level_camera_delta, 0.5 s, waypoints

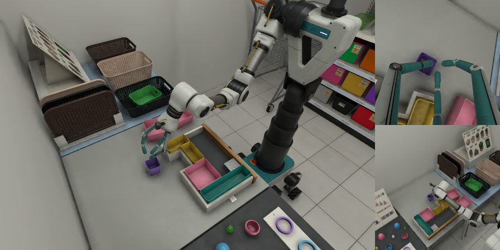R -156 742 582, -50 83 -25, -46 0 89, 23, tips 0 -18 199, 15 9 199, -15 9 199. Base. Camera 829, 0 70 71, 100 0 0

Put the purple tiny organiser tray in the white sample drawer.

R499513501500500500490t500506498i492495497m507495497 B500500500
